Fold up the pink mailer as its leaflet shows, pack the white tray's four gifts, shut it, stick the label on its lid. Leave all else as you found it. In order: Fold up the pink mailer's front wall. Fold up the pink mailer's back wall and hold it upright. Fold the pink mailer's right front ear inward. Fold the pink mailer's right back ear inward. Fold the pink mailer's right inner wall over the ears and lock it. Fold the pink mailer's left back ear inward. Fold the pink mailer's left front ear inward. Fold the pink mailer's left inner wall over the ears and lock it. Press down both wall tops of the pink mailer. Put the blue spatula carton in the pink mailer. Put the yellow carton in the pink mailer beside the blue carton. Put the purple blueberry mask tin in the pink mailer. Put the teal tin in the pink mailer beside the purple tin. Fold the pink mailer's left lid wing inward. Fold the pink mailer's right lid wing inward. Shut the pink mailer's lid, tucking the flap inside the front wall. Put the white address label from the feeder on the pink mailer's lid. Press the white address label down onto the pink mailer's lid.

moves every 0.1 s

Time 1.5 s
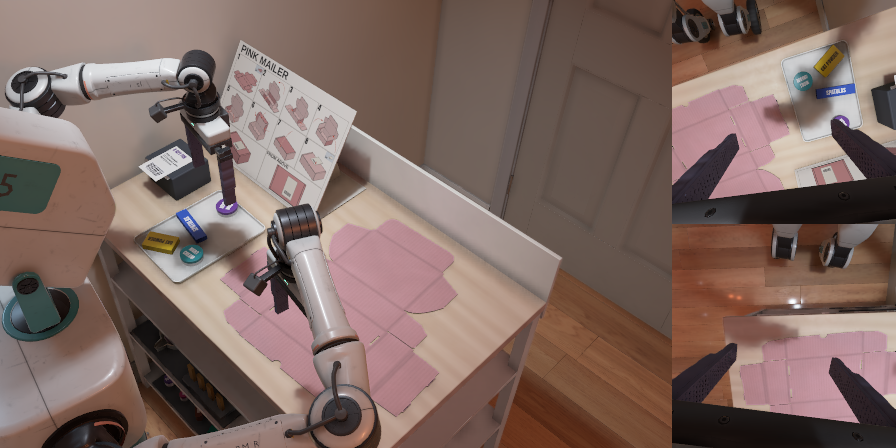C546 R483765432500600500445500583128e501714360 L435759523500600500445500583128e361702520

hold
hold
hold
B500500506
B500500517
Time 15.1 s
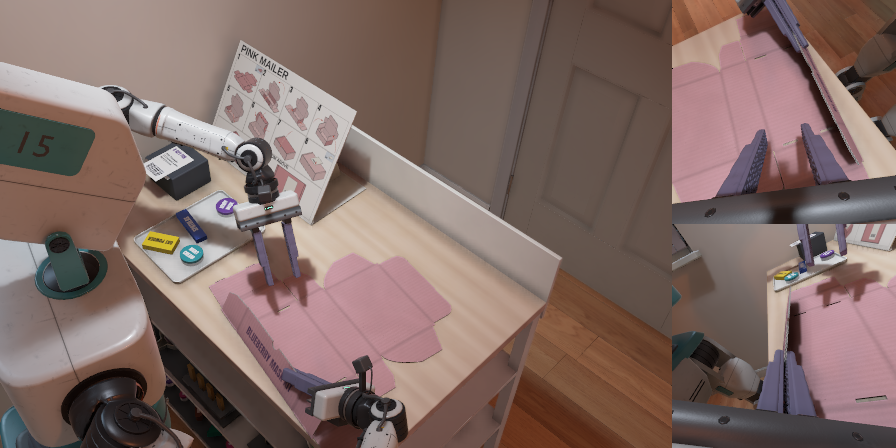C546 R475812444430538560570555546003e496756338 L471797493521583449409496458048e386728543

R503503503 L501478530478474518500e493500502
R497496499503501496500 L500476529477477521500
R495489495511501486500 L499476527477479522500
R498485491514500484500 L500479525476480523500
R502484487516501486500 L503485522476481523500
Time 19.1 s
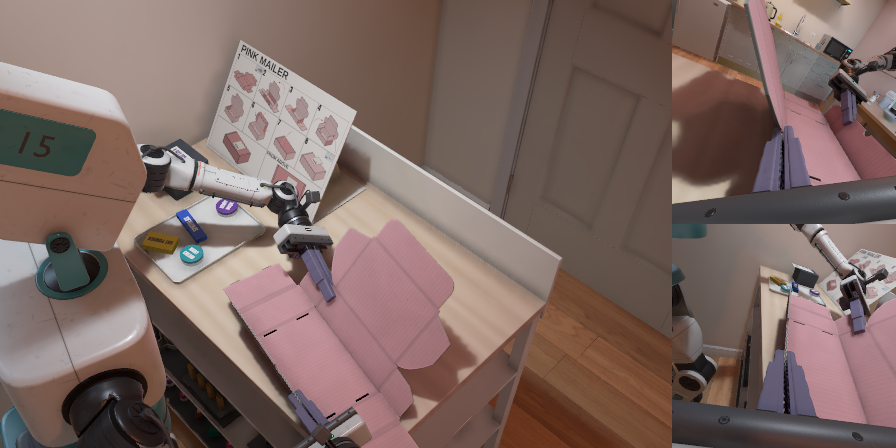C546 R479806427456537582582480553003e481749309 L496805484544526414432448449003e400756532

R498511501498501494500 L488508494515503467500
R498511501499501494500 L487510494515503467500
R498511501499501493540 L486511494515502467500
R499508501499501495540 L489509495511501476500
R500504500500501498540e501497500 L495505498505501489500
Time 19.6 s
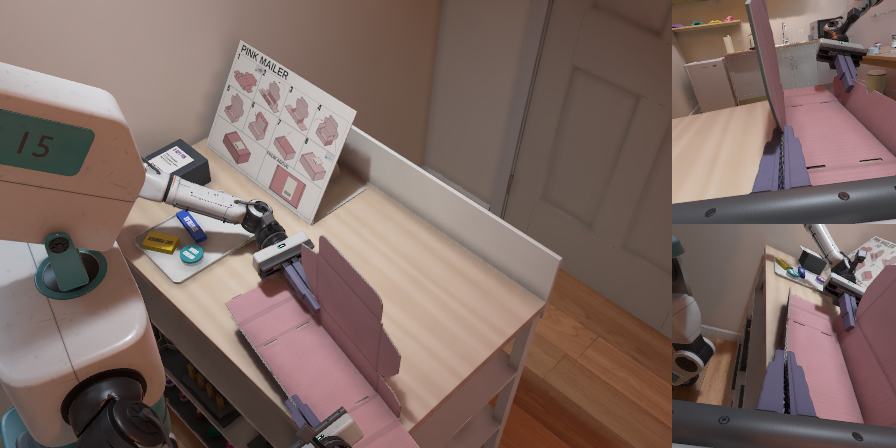C546 R478811427461544581580473554003e480749309 L490810481555521419417501444003e385764533

R501503500501501500540
R501502501500501500540
R499500500500500500534
hold
hold
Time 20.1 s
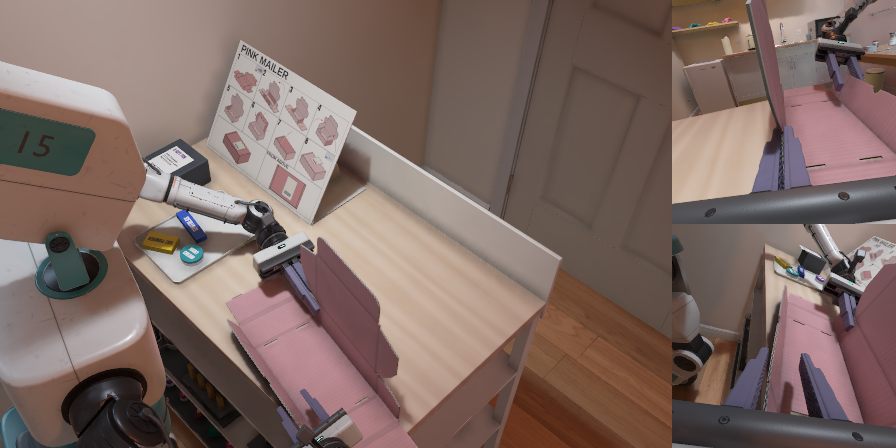C546 R478811427461544581580472553050e481748309 L490810481554521418416501445003e385764533

hold
hold
hold
hold
R513505482492501505500
R525510464485501509500
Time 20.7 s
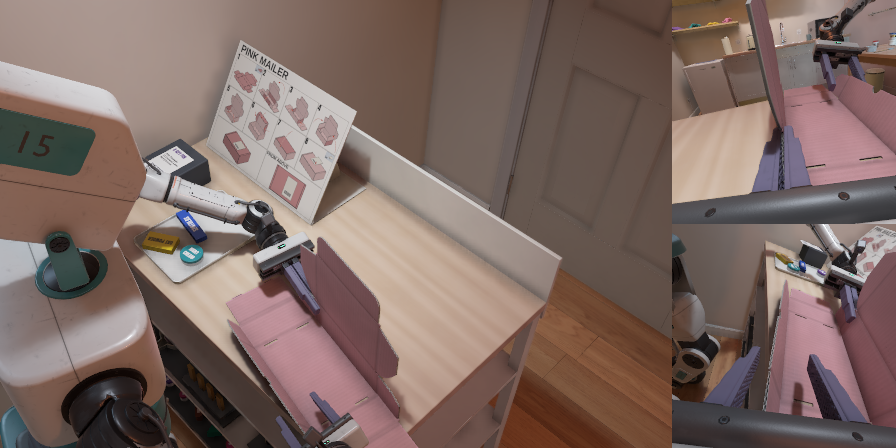C546 R482813422460548578582480554066e481747309 L490810481554521418416501445003e385764533

R532511459483501510500
R533510465484501509500
R536508483490500506500
R538506503496500503500
R535503521
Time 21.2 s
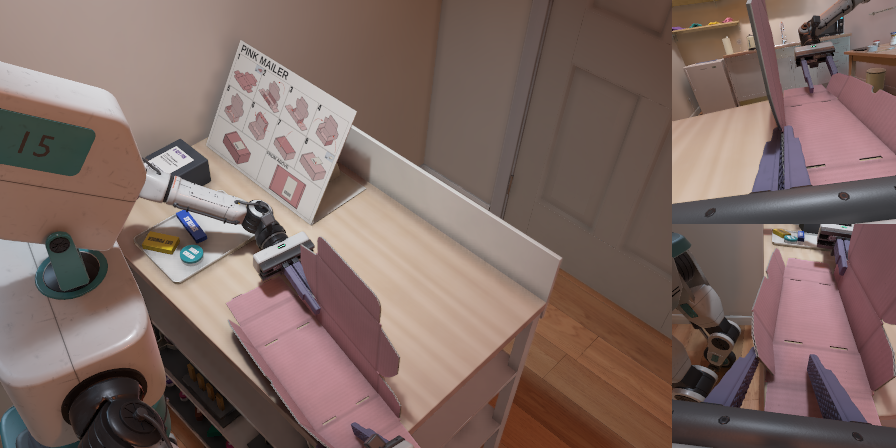C546 R501817413454557569583501555066e485747314 L490810481554521419417501445003e385764533

R529501531499500499500
R514500539e517508530
R499500541e514504525
R484500536
R474500528
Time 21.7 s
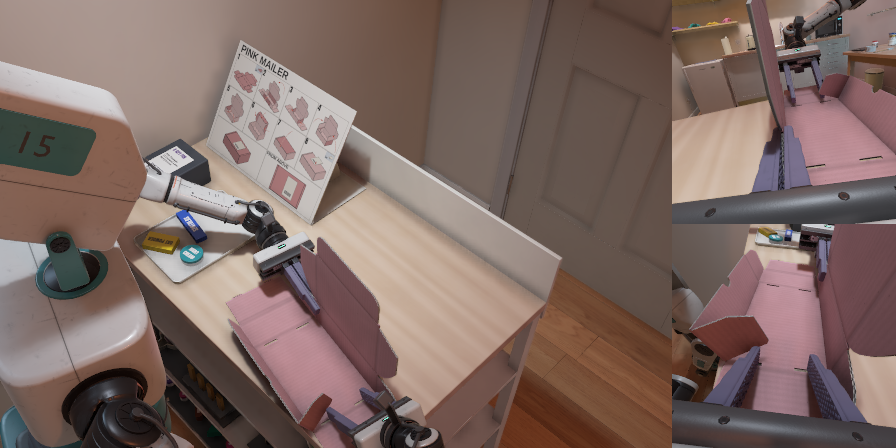C546 R501817432454558568583500556066e493752328 L490810481554521418416501445003e386764533

R469500515
R472499501501500500460
R496497480503501502460
R524495464505501504460
R543495461504504503460
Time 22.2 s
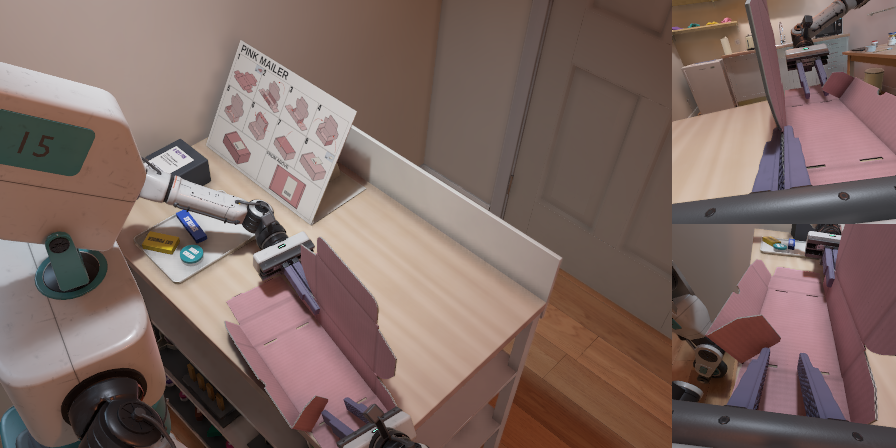C546 R501816424454553571584500554028e489751322 L490810481554521418416501445003e386764533

R550495468502507501461
R555497478499510499500
R558499488496511498500
R556500505497510499500
R548501522499509500500e517505534
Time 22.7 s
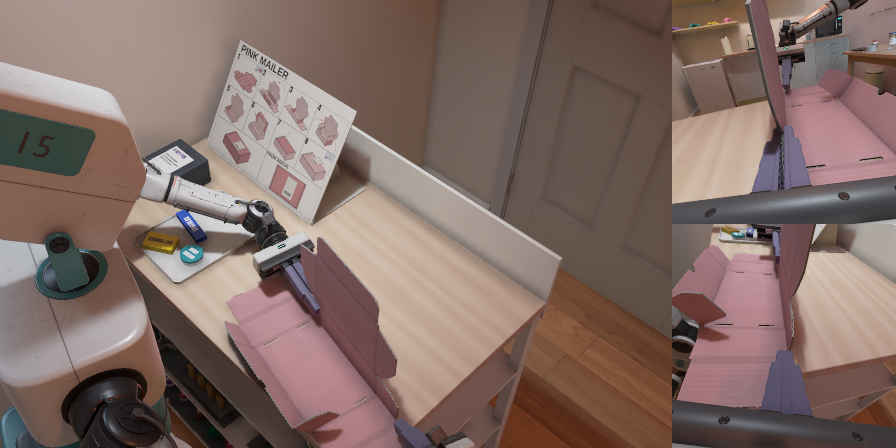C546 R527815417467555577592500540000e492752326 L490810481554521418416501445003e386764533

R525504536503506501500
R500505539507504502500
R476506521507503502500
R461504500504501501500
R454502494502499500500
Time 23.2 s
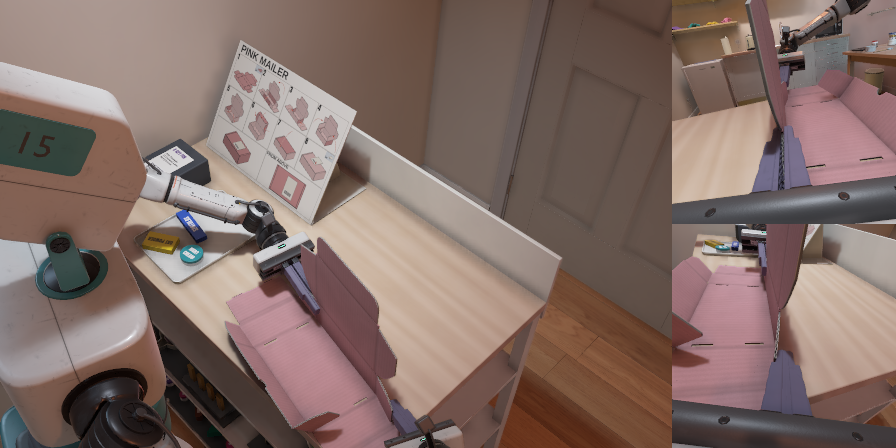C546 R523817429470547583594500534000e492756329 L490810481553521418416501446003e386764533

R453501501501497500500
R458501517500493500500
R469500530500491500500
R486500536500490501500
R500500533500490501500e517506541 L501500500
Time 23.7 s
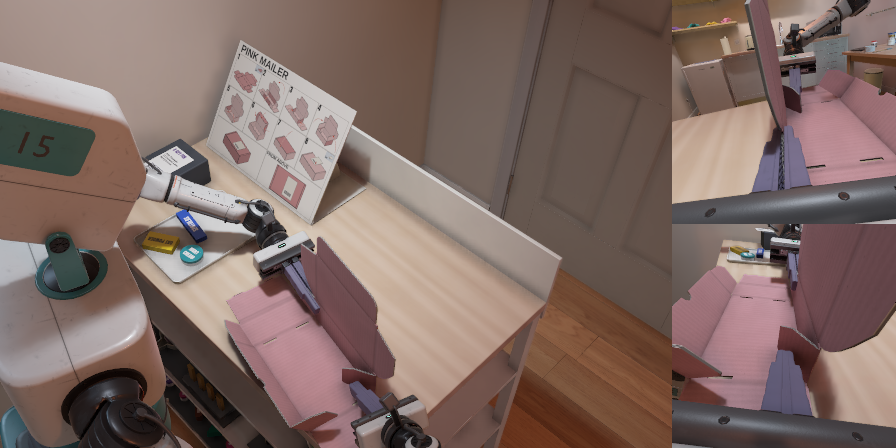C546 R507817441459547578589500546000e491758330 L490810481554521418416501445003e386764533

R505500520500494500500e511502528
R503499507
hold
hold
hold
hold
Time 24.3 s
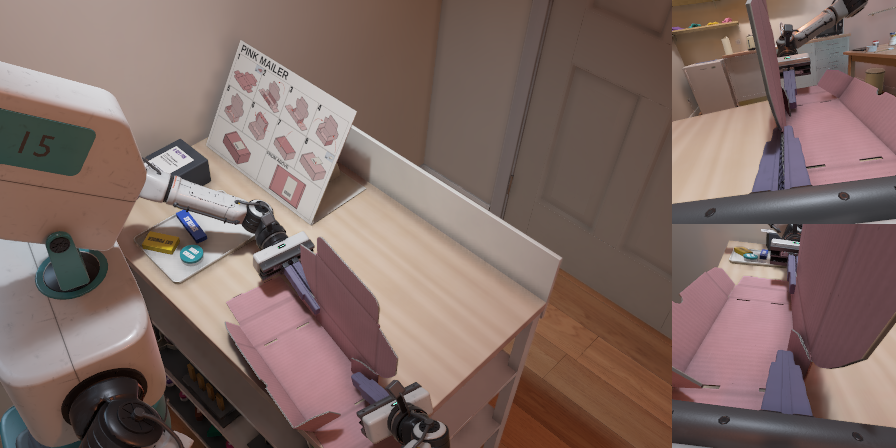C546 R508817444457547577587500549000e494758337 L490810481554521418416501445003e385764533

R501500500
R502500500
hold
R501500500
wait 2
R502494480499498499500 L500499500499500499500
R503487460498495499540 L500499501498500499500
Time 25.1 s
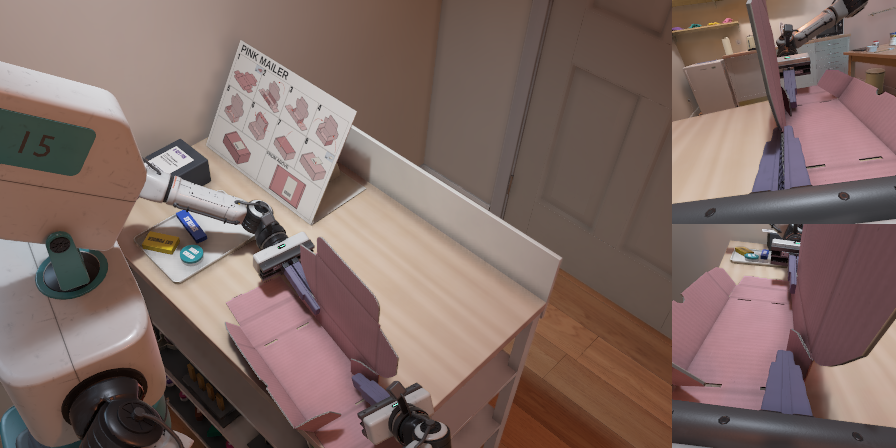C546 R509816441456548576587500550000e494757335 L490810481554521418417501445003e385764533

R503485451497495499540 L500498501497501500500
R501487452497496499540 L500498501497501500500
R500490452497497498540 L500499502497500499500
R498492451496498498540 L500499502497500499500
R497494451496499498540 L500498502497500500500
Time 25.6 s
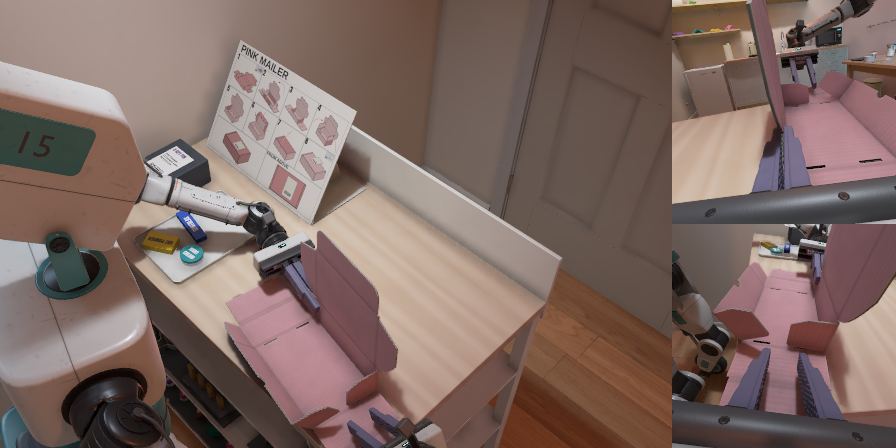C546 R509810415454554571583500555046e489748319 L490809482553516417416498446003e386766532

R498494451496500498540 L500498501497500500500
R498494451496500498540 L500499501497500499500
R498495452497499498527 L500499501497500499500
R497502455497499498500 L500498501497500499500
R496512461497500498500 L500498501497500499500
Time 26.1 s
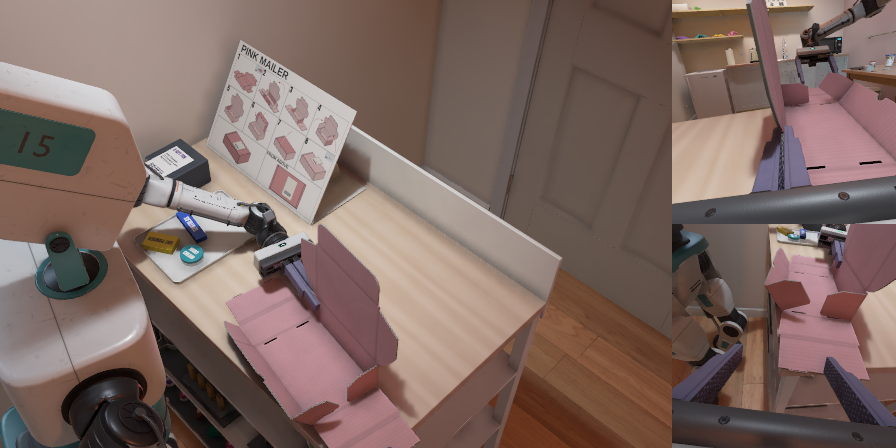C546 R508808388456560567583500555113e479739305 L490808482553512416416495446003e387767531

R496525474 L500499501497500500500
R496532488 L500499501497500500500
R491518505 L500499501
R487497517500499500500
R486482522501497497500 L501500500501500499500
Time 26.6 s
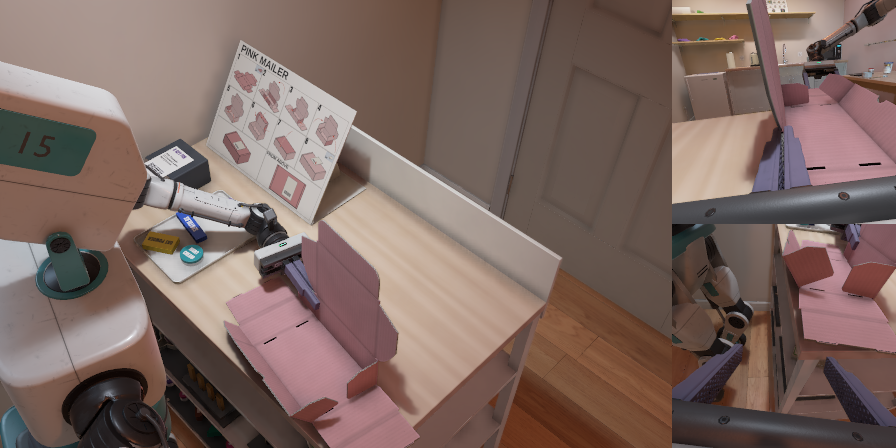C546 R504816385456561566583500555113e478740304 L490808483553509416416492446003e387768531

R487475522504494493500 L501502499503500501500
R487470522507490489500 L502502498503500501500
R486469524509487486500 L501503498503500502500
R485474530511484484500 L501503498504500502500
R483482535513483483500e507501506 L501503498504499501500
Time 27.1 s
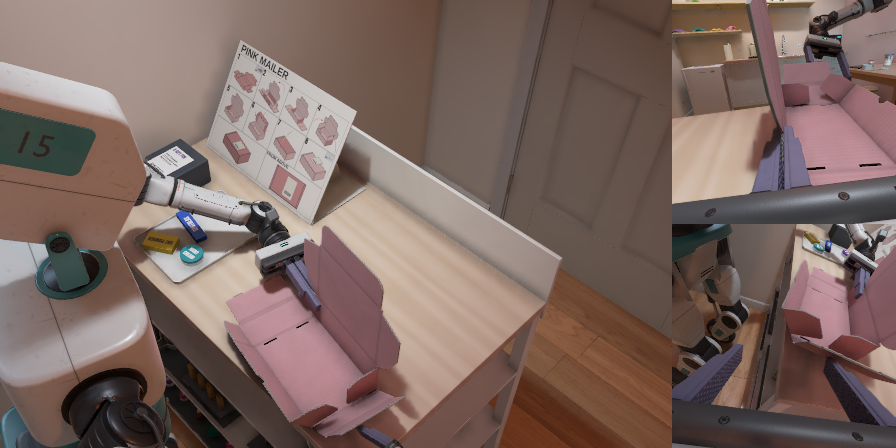C546 R497802398457562565568475569113e476736302 L490809482552515416416493446003e388766532

R482492537513486485500e509502508 L501503498505499500500
R481500536512491489500e507506507 L500503498506499499500
R481506532509498492500 L499501498506500497500
R482509528506505495500 L498501498505500496500
R484509525504509497500 L499501499503499496500
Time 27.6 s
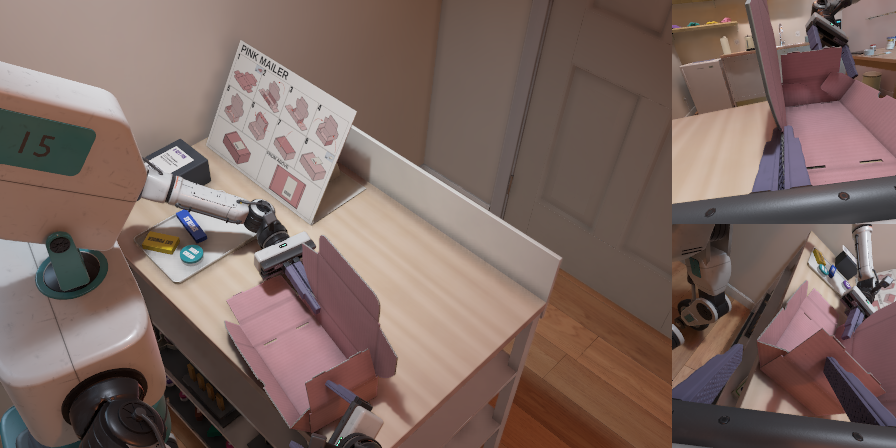C546 R487802416462558572553450568113e479739305 L490809481553521418416500446003e386764533

R487508523504508497476
R496505519504504494500
R504501514504500491460
R508497511500493493460
R508496508496488496466
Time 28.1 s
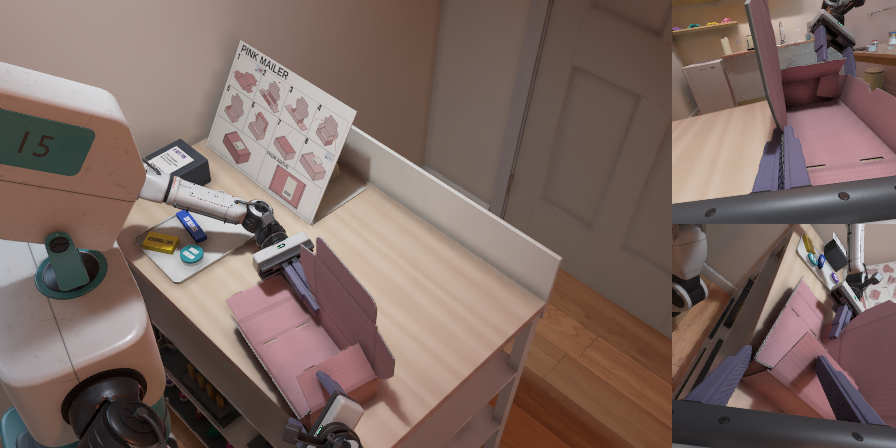C546 R485803425471557577549440563078e480741306 L490810481554521418416502445003e385765533

R506497505496492499500
R503499502498497500500
hold
hold
hold
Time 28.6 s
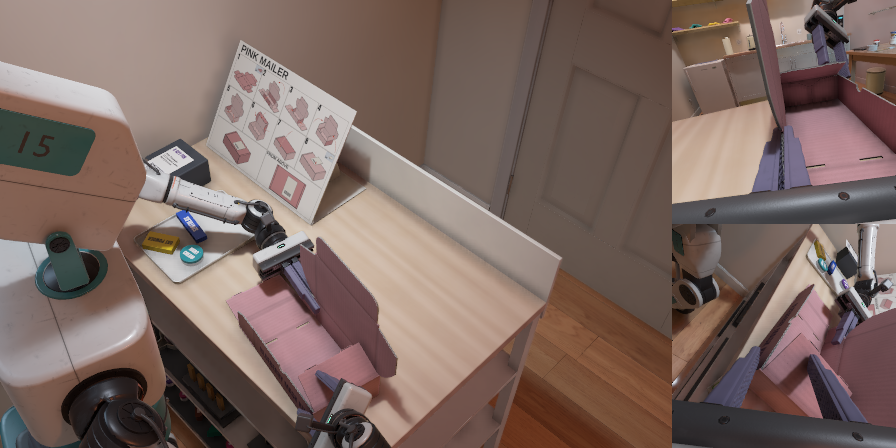C546 R487802427467560573544442568066e483742310 L490810481554521419417502445003e385765533

R500507500491499495500
R499514500481499490500
R500517499478501487500
R502517498478502487500
R505515495478499488500
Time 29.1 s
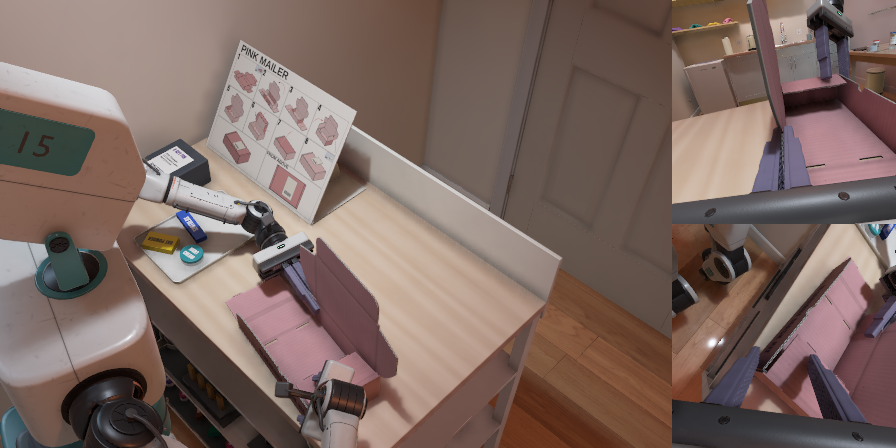C546 R486809426481585549534459585066e490741318 L490810481554521419417502445003e385765533

R507513492479495489500
R508511490482488491500
R508508490484483494500e516495531
R508508492487480494500
R509509496490478493500
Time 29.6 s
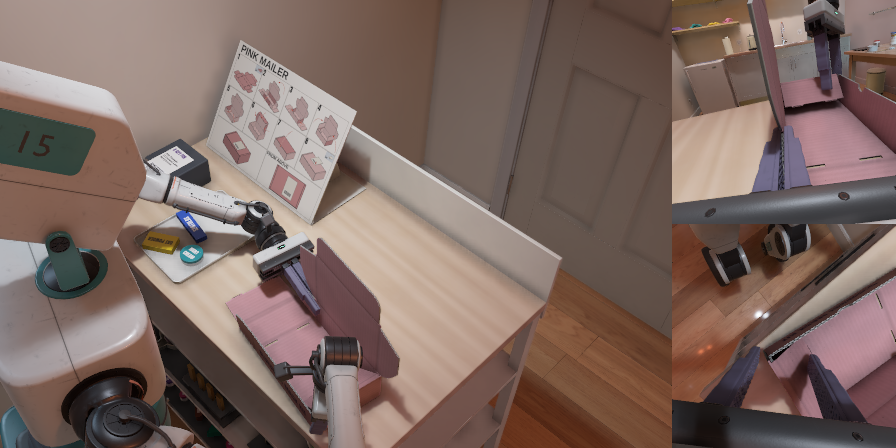C546 R490813423486597519504481598066e499740334 L490810481554521419417502445003e385765533

R510510498493477493500
R511509499494477493500
R511509500494477492500
R510509501494476492500
R510508501494477492500
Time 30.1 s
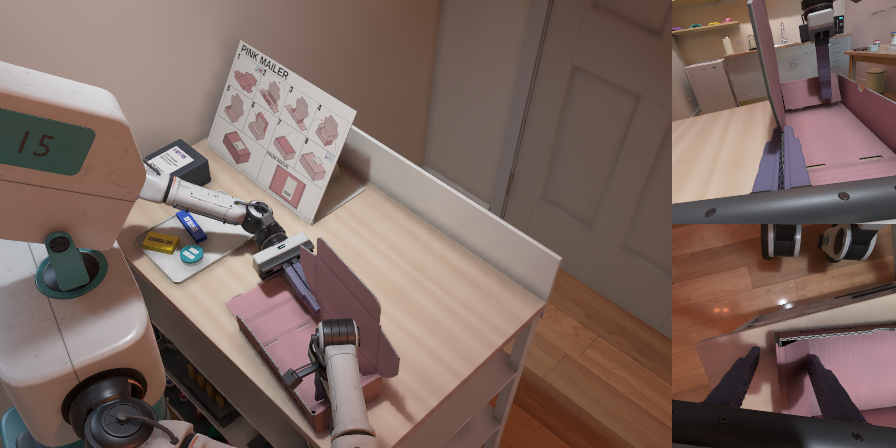C546 R495817424495600505459494591066e502740345 L490810481554521419417502445003e385765533

R510507501495479493460
R507505500496487495460
R503503500498495498460
R501501499500499500460
R500500498500501500467
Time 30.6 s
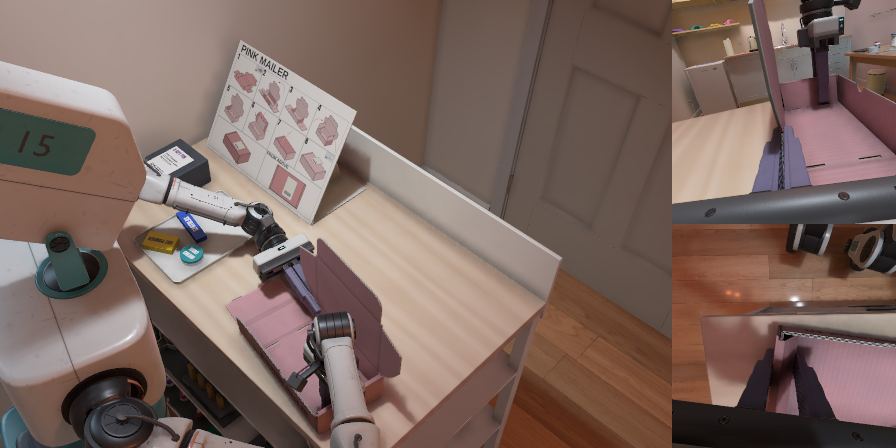C546 R497819425500600501444499583024e503740350 L490810480555520419417501444003e385765533

hold
R501502498 L499500502501501500500
R500506500
R500510500
R500515500
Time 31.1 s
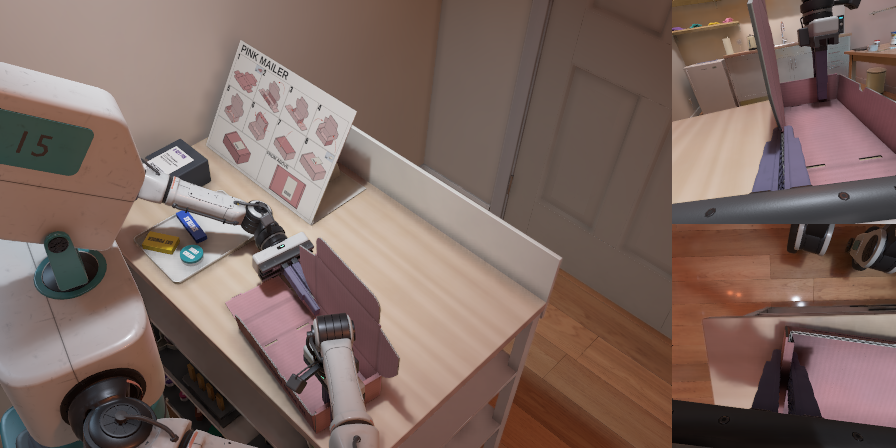C546 R497819424501600500444500583010e503740350 L490810481554521419417502445003e385765533

R500518500
R500516500
R499512499
R499503499
R499497499
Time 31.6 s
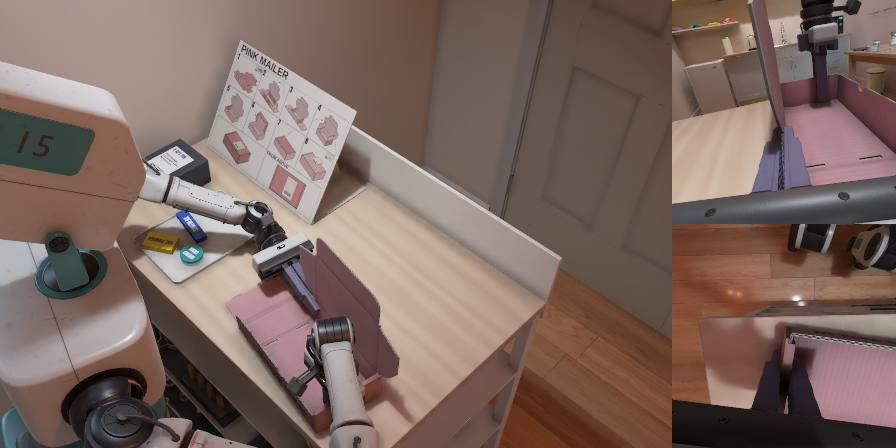C546 R497822424501600500444500583009e503742350 L490810481554521419417502445003e385765533

R499496499
hold
L500500501
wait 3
R500499500
hold
R499499500
hold
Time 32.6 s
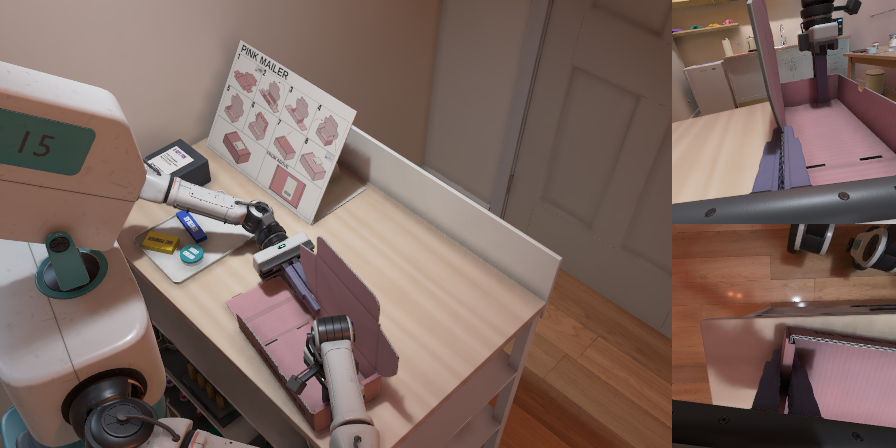C546 R497821424500600500445500583009e503741350 L490809481554520418416501445003e385765533

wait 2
L500501500501500500540
L500501500501500500540
L500501500501500500540
L500501500501500500540
L500501500501500500540
L500500500501500500540
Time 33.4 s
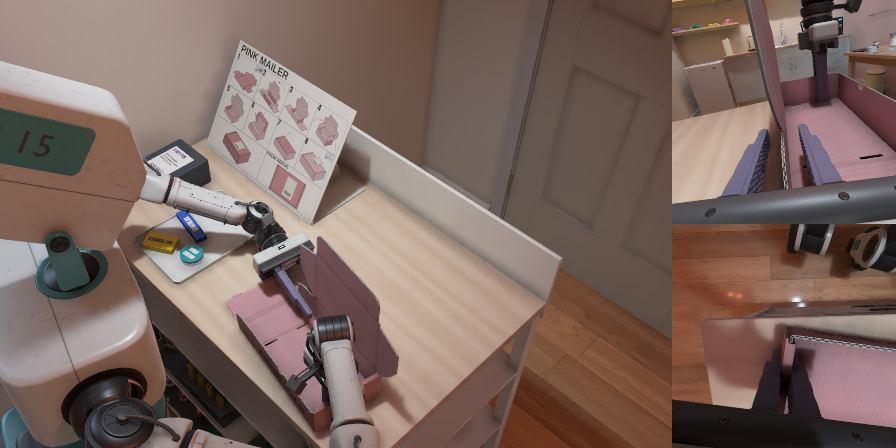C546 R497820424500600500445500583009e503741350 L490810481554521418417501445043e385765533

L500499500501500500526
hold
hold
hold
hold
hold
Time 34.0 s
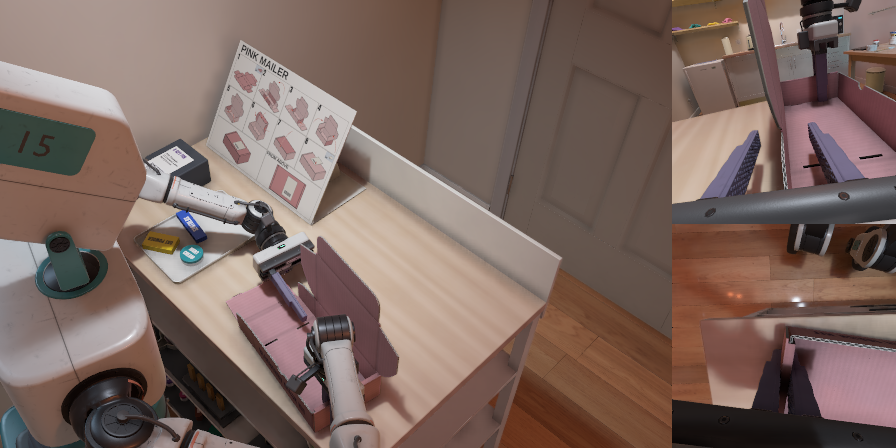C546 R497820424500600500445500583009e503741350 L490810481554521419417502445066e385765533

L494504509503500503500
L485512524510500508500
L476516529515500511500e486471517
L469515523514500510500e481471516
L467512506510500508500
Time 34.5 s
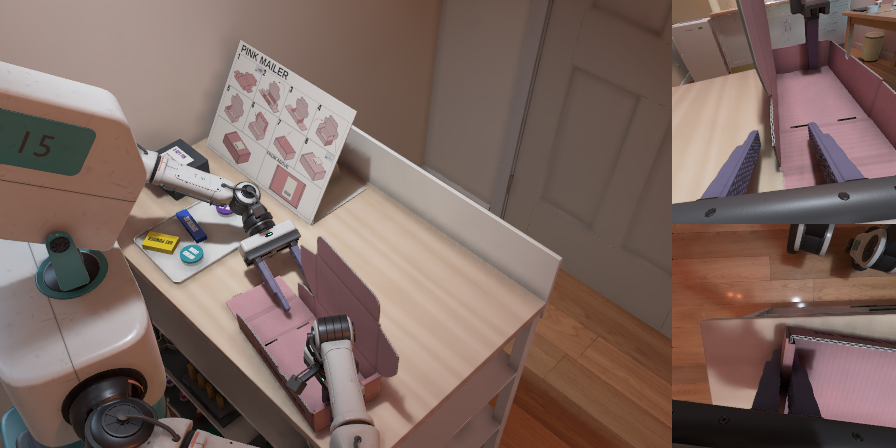C546 R497821424500600500445500583009e503741350 L479816491550544425417500445066e379755539

L468506486505500504500
L475502470
L486501461
L500500459
L514500464
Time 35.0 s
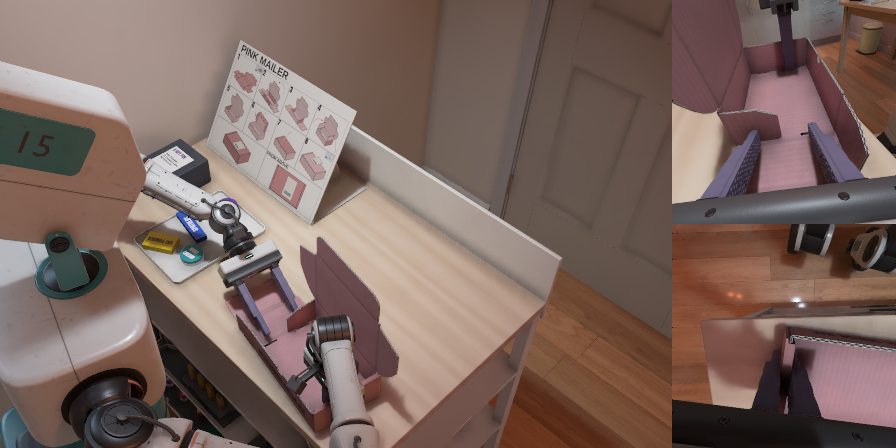C546 R497820424500600500445500583009e503741350 L472817474549547427417500444067e372752541

L524500474
L529500486
L516498506501500500460
L491495529502500501460
L468495541503500502460e468482510
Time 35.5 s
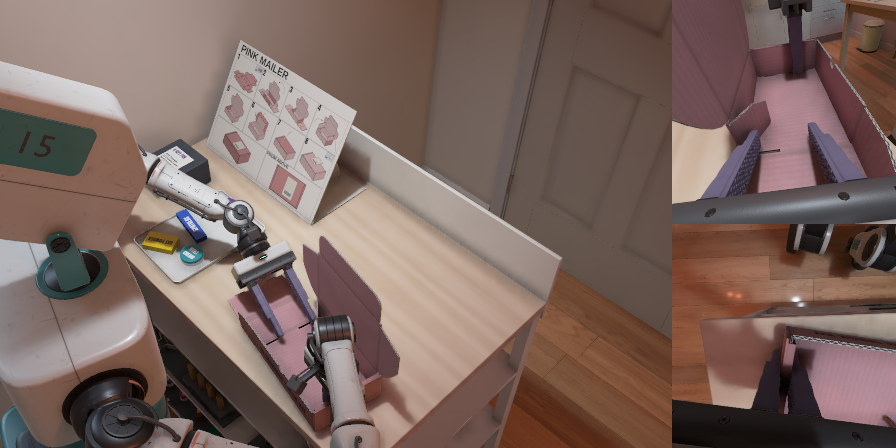C546 R497820424500600500445500584009e503741350 L476816477548549428417500445066e379753540

L454495536503500502500e458477510
L447497525504500503500
L444498517504501503500
L444499503503501502500
L447501484501501501460
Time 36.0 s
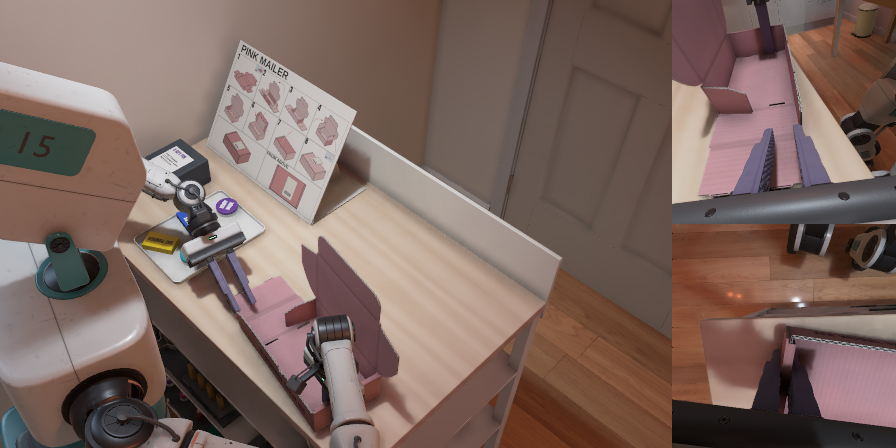C546 R497820424500600500445500583009e503741350 L447815485546556431417501445016e354741542

L464503469498500499473
L490505461494500497500
L514505471493501496500
L533504493495501497500
L544502505497500499500
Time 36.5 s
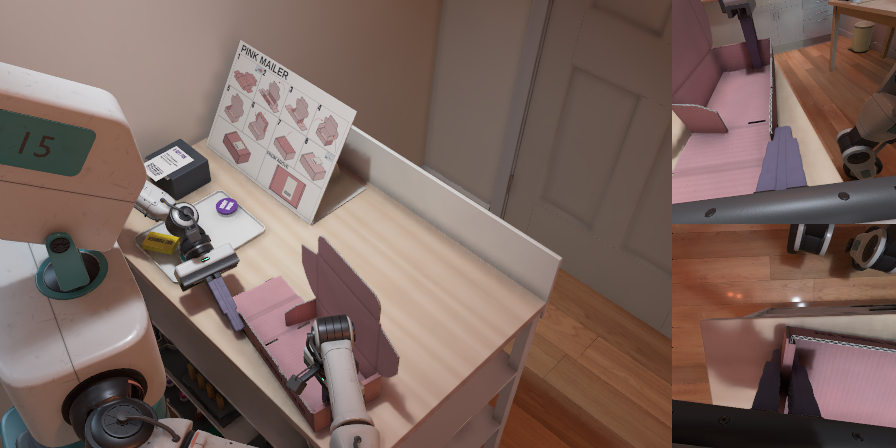C546 R497820424500600500445500584009e503741350 L450817474548547426416500445000e354745541

L547501503e540513502
L544500492
L536501478
L521500468
L505499464
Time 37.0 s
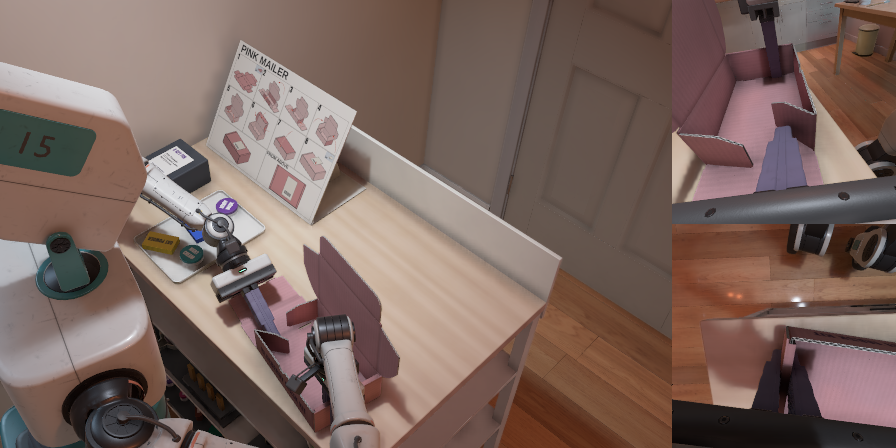C546 R497821424500600500445500584009e503741350 L468817464548547426416500445000e373751541

L496499472
L496500487
L498500497
hold
hold
R501500500501500501500 L498494520501500500500
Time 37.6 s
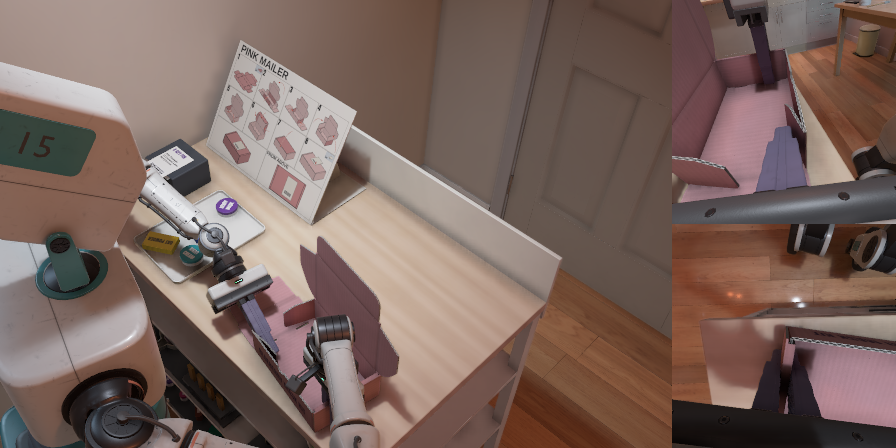C546 R497820424500600500445500583009e503741350 L467817459549547426417500445000e375751541

R501499500502500501500 L495487541502500501540
R500499500503501501500 L490484549503500502540e476479506
R499500500503500502500 L484486546503501503540e475478505
R500500500502500502500 L475489542504501503540e470478503
R501499500502500501500 L469491539505500503540
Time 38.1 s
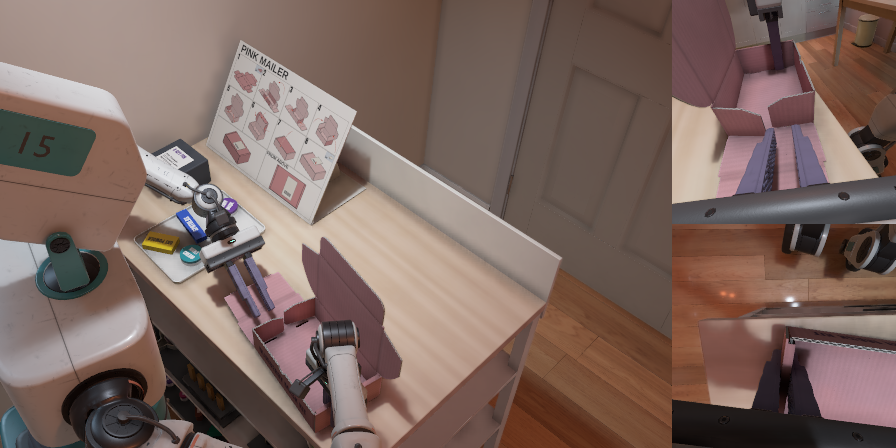C546 R497821424497600503445496583009e502742347 L459810482547553429416500445033e362741543

R500499500503500501500 L465492536505500503533
R500500500503500502500 L465493535504500503500
R500500500503500502500 L467501533504500503500
L470510528504500503500
R500500500502500501500 L477524516
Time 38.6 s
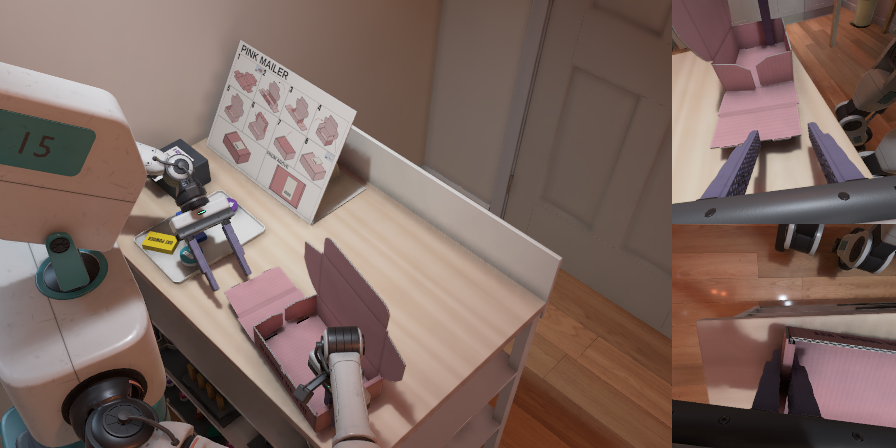C546 R497820424495600508445491583009e502742344 L441809500544561434417500444066e344734540

R500500500503500502500 L487532504
L500519491500501500500
L510499483501501499500
R500499500499500499500 L514485480504504496500
R500499500497500498500 L514479481508509492500
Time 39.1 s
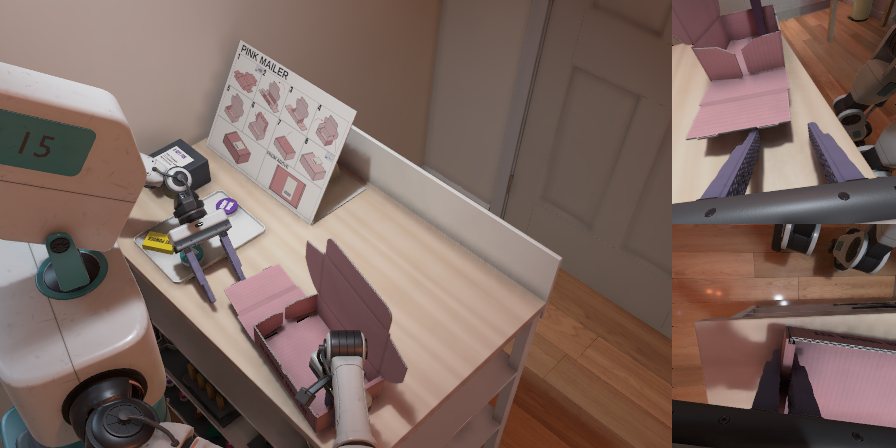C546 R497820423494599509445489583009e501742343 L441814495543562435415503447066e347736541

R500500501497500498500 L513475484513516487500
R499500501497500498500 L512473485516520483500
R499500501497500497500 L513477486518522482500
R500500501497500497500e503495510 L515483486518524483500e518496505
R500500501496501498500 L516487486518524484500
